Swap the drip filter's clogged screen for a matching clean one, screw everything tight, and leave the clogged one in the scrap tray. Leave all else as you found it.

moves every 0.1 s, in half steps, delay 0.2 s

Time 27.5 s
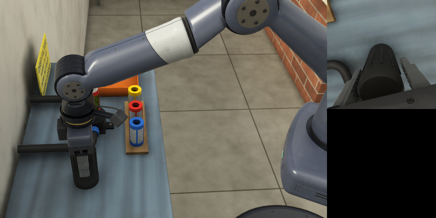C540 R464668405500600501517500401066e540573418

R502420505500528500500
R502436523500560500500
R502456543500590500500
R499472557500604500500
R497480563498606501500
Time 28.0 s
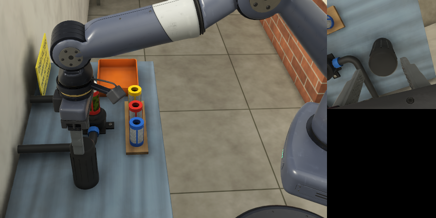C540 R464651410500600500474500404066e544566421

R499484566498606501500
R501484565500608500486
R500482564500606500500
R500482564500606500500
R500482564500606500500
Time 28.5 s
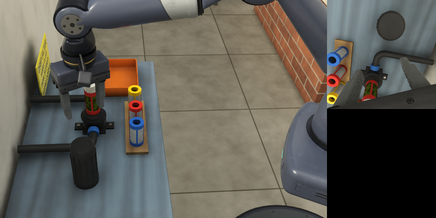C540 R463646427500600500404500472056e545564429

R500484564501606502500
R499484566501608502500
R500486564500604500500
R501500552500588500500
R501512541501570502500
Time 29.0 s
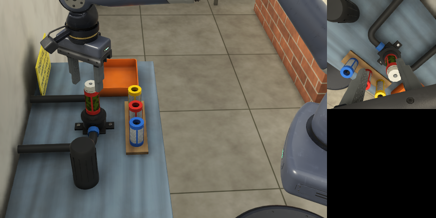C540 R462642443500600500419500558052e545565437

R502512523501538502500
R503504507500512500500
hold
hold
R502516499
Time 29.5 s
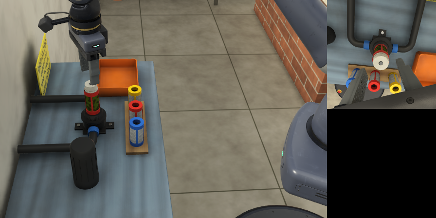C540 R462644450500600500451500587052e544566440

R502534499
R500538500
R503526501498500501460
R503514501498500501460
R503502501500498500460
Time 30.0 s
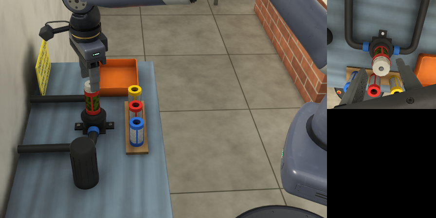C540 R462651450500600500450500587052e542568440

R503498501501498502460
R503498501501500502467
hold
hold
hold
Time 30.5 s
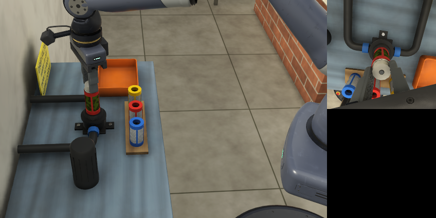C540 R462652450500600500450500587029e543568440

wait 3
R501498502500454500500
R501498502500408500500
R501498502502392499500
R501498502502390499500
R501498502500390500500
R501498502500390500500
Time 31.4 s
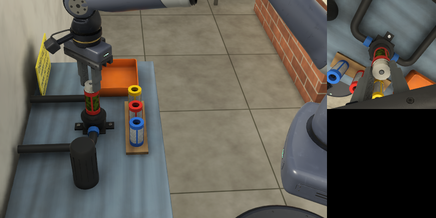C540 R462652450500600500404500529029e542568440

R501498502502386499500
R501498502502386499500
R501498502502388499500
R501498502502388499500
R501498502503388501500
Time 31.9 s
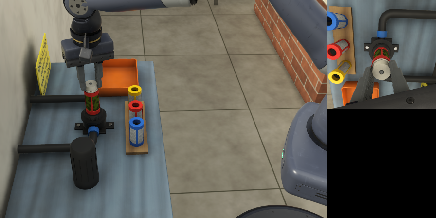C540 R462652450500600499426500432029e543568440

R501498502503388501500
R501498502503388501500
R501498502503388501500
R500498500503388501500
R500498500503392501500
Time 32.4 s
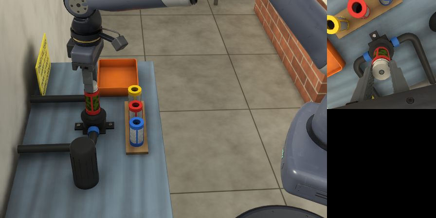C540 R462652450500600499511499401029e543568440

R500498500503388501500
R500498500503388501500
R500498500503390501500
R500498500501388502500
R500498500501390502500
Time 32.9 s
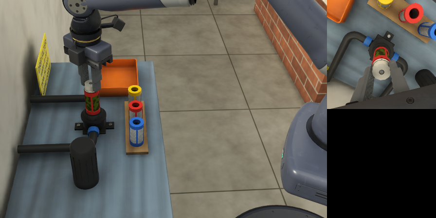C540 R462652450501600499591499460029e542568440

R500498500501390502500
R500498500501388502500
R500498500501396502513
R502498499501436502500
R502498499501484502500
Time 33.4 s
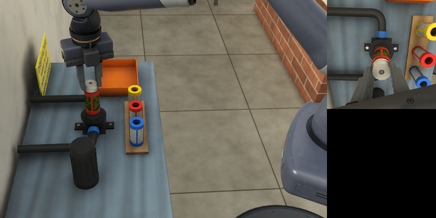C540 R462652450501600500581499558029e542568440

R503498501499542503500
R503498501498588501500
R503498501500608500500
R503498501500610500500
R503498501498610501500
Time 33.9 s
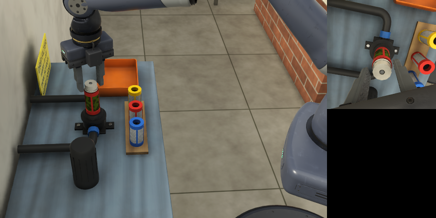C540 R462652450500600500596500527042e542568440

R503498501498612501500
R503498501500612500500
R503498501500610500500
R503498501500608500500
R503498501498612501500
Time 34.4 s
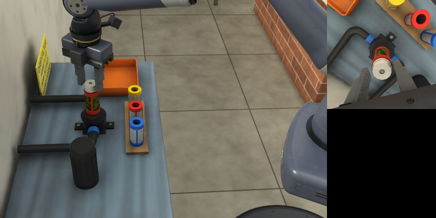C540 R462652450500600500579500438042e542568440

R502498499499610503500
R503498501500610500500
R503498501500610500500
R503498501498608501500
R503498501498610501500
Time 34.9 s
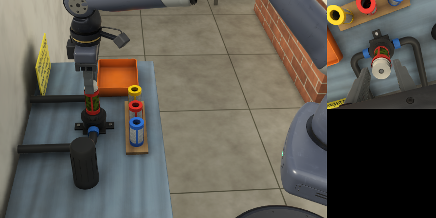C540 R462652450500600500476500403042e542568440

R503498501500612500500
R503498501500612500500
R502498499499608503500
R503498501499610503500
R503498501498608501500
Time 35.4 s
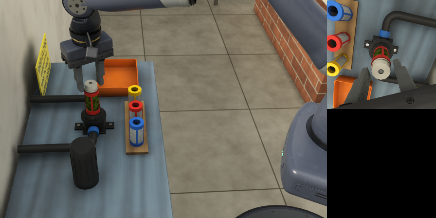C540 R462652450500600500404500473042e543568440

R503498501500610500500
R503498501500610500500
R502498499498610501500
R503498501498602501460
R503498501500564500460
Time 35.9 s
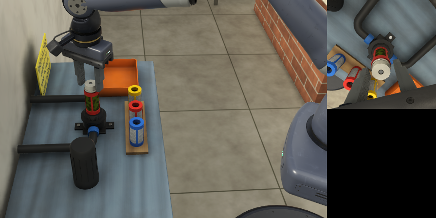C540 R462652450500600500428500569042e542568440

R503498501500514500460
R503498501500458500500
R501498502500412500500
R501498502501392502500
R501498502501388502500
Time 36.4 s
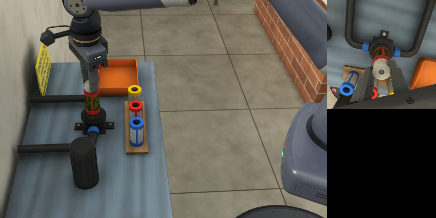C540 R462652450500600500425500566028e542568440

R501498502500390500500
R501498502502390499500
R501498502503390501500
R501498502500390500500
R501498502500390500500
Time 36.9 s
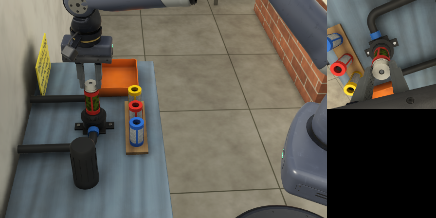C540 R462652450500600500406500467028e543568440

R501498502503390501500
R501498502503390501500
R501498502502390499500
R501498502502388499500
R501498502503390501500
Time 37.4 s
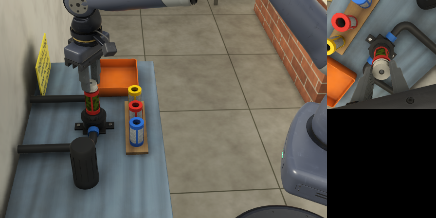C540 R462651450500600500470500405028e543568440

R500498500503392501500
R500498500503390501500
R500498500501390502500
R500498500501388502500
R500500500503388501500
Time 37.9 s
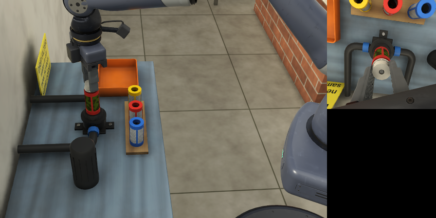C540 R462651450500600499574499433028e543568440

R500500500501390502500
R500500500501390502500
R500500500501390502500
R500500500501390502500
R500500500501400502500
